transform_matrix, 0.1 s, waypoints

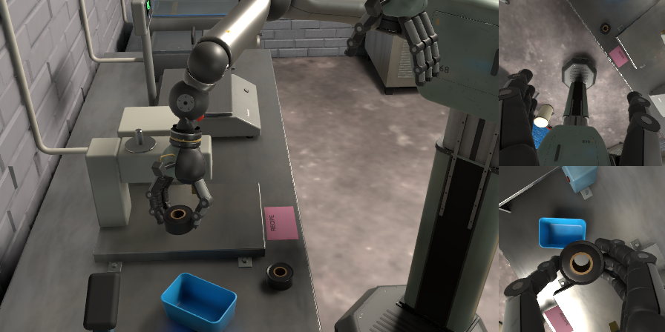R 770 -266 185, 32 12 -94, 35 -94 0, 52, tips 0 -36 145, 23 26 146, 0 34 147, -23 28 146. L 486 -10 500, 0 0 -100, 0 -100 0, 126, tips 0 76 145, 23 -74 147, 0 -74 147, -23 -74 147. Camera 1307 421 902, -60 -56 -57, -68 74 -1
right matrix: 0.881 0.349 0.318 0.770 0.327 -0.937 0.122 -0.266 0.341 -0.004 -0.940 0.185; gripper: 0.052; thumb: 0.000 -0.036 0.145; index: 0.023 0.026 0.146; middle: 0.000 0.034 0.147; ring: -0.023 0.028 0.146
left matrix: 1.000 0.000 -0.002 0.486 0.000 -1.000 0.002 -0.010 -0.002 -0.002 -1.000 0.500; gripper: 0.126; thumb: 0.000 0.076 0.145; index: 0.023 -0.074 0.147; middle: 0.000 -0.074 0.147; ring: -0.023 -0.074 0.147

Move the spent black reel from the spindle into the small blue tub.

right matrix: 0.834 0.462 0.303 0.792 0.434 -0.887 0.158 -0.194 0.342 -0.001 -0.940 0.103; gripper: 0.038; thumb: 0.000 -0.017 0.140; index: 0.023 0.019 0.145; middle: 0.000 0.016 0.143; ring: -0.023 0.019 0.144
left matrix: 1.000 0.000 -0.001 0.486 0.000 -1.000 0.001 -0.011 -0.001 -0.001 -1.000 0.500
